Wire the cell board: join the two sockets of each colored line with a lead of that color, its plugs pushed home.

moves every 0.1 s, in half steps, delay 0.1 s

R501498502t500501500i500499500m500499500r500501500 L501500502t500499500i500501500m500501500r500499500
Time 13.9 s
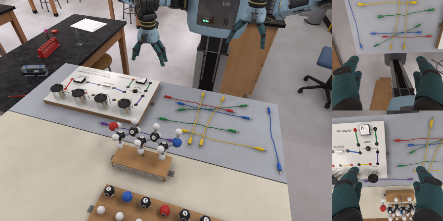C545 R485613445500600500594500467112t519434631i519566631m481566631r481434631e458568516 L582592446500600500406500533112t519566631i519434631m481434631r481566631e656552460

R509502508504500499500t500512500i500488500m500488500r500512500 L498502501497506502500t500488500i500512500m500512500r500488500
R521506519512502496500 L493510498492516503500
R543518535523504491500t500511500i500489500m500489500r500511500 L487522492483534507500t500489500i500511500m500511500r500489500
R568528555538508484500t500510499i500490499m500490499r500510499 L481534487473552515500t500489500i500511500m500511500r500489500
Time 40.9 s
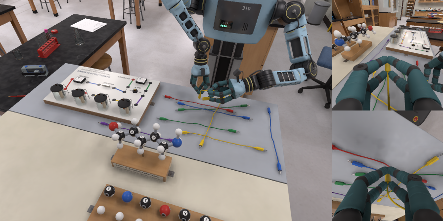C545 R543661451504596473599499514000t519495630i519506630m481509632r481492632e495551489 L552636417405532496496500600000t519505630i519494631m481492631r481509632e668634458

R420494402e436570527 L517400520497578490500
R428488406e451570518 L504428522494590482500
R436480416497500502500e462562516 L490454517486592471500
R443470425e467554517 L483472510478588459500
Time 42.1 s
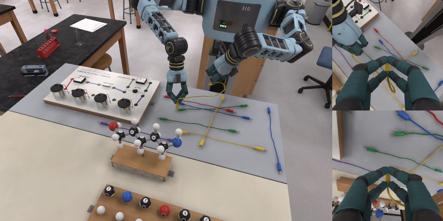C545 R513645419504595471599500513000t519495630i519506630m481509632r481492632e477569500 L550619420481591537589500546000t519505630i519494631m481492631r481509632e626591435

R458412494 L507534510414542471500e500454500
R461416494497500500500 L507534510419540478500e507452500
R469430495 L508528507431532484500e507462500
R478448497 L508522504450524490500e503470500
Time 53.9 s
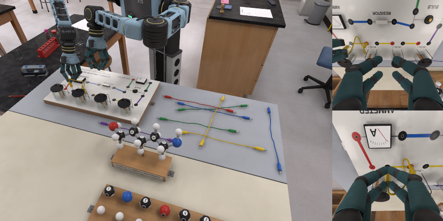C545 R381659469491595470595500470000t519495630i519506630m481509632r481492632e364572551 L422632459491595471595500470020t519518631i519482631m481482631r481518631e493580435

R500514500
R501514502
R501516502
R504518502
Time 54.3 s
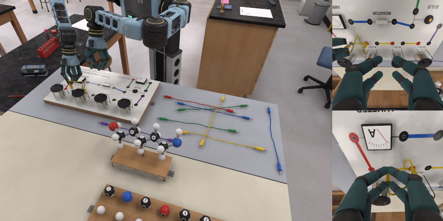C545 R381661469491595470595499469000t519495630i519506630m481509632r481492632e364573551 L422632459491595471595500470020t519518631i519482631m481482631r481518631e493580435

R503520500
R501524502
R501526502
R501526502
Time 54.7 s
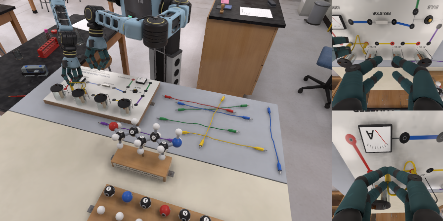C545 R381664469491595469595499469000t519495630i519506630m481509632r481492632e364575550 L423632459491595471595500470020t519518631i519482631m481482631r481518631e493580435

R502526503
R501526502
R500520500
hold
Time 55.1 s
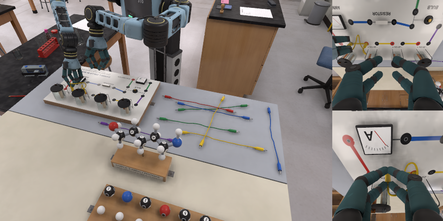C545 R381666469491594468595499469000t519495630i519506630m481509631r481493631e364576550 L423632459491595471595500470020t519518631i519482631m481482631r481518631e492580435

hold
R501514502t500511494m500478489r500521489 L505500494504496499500t500502500i500498500m500498500r500502500
R501508502t500506497i500489494m500485493r500514493 L510500490509492498500
R501504502t500495500i500502499m500498498r500500498 L521502482516486495500
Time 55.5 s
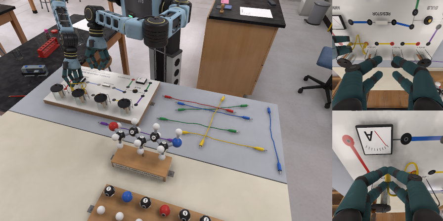C545 R381666469491594468595499469000t519495630i519506630m481509631r481493631e364576550 L423632459491595471596500471022t519519631i519481631m481481631r481519631e493580435

R501500502t500488501i500511501m500508500r500491500 L529502476525480494500
R501498502t500488501i500512501m500509500r500489500 L537502470530474493500
R502494503m500510500r500489500 L543504468535470494500
R505486506m500508500r500494500 L548504467536468496500
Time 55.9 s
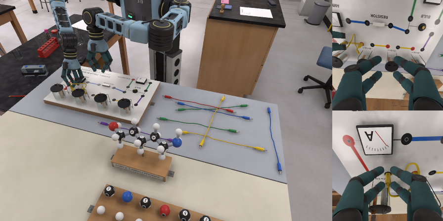C545 R381666469491595469595499469014t519484631i519515631m481515631r481485631e364576550 L427632455497599484598500482024t519520631i519480631m481480631r481520631e498582433

R508476514t500497500i500504500m500508500r500496500e498482511 L550504466536468496500
R512456526m500506500e496468525 L550504466536468498500
R516436535502502499500m500502500r500499500 L548504464536468498500
R525418534508510497500m500498500 L547504463537468500500
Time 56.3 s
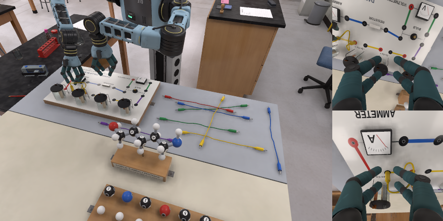C545 R382661472491595469595499469023t519480631i519519631m481523631r481480631e364574551 L435633450500600504600501499024t519520631i519480631m481480631r481520631e508585431

R537412523517522493500 L549504462537468503500
R550418500532540486500 L550506460536470506500
R562430477543558478500 L552508459536470506500
R574446458551570468500 L552508459536468508500
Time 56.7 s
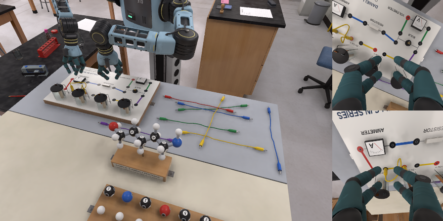C545 R387649475492598480590498456024t519480631i519520631m481521631r481480631e365567553 L442634445496597524599501517024t519520631i519480631m481480631r481520631e519588430

R578458447552576459500e557512386 L552508459536468508500
R578470445547578453500 L550506460536468511500
R573478444542578449500 L552506462536468511500
R568484445536578444500 L553506464535470514500
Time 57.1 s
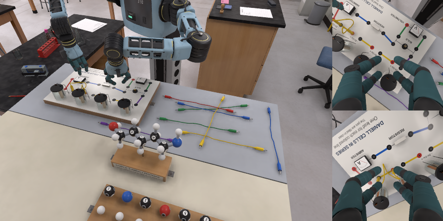C545 R399642467511599507564499423024t519480631i519520631m481521631r481480631e373567537 L450635438485590541594500534024t519520631i519480631m481480631r481520631e532591431

R564490445531580440500 L553508464533468515500
R561492448523580436500e514562472 L551508465533470518500e563516525
R558494450516580434500e500560493 L551508465531470519500e557542530
R553496454507580432500e480564517 L551508465531470519500e550570538
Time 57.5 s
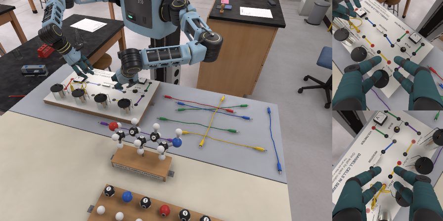C545 R410640458546588511525499403024t519480631i519520631m481520631r481480631e378576528 L458636432469579553587501549024t519520631i519480631m481480631r481520631e543593435

R551498455502580432500e467578539 L553510464530468520500e542594546
R549498459493582433500e456594562 L557510463531468522500e534602552
R549498462487582435500e457600576 L559512462529468523500e525604558
R548498464479580438500e463604584 L560514463527468523500e517600560
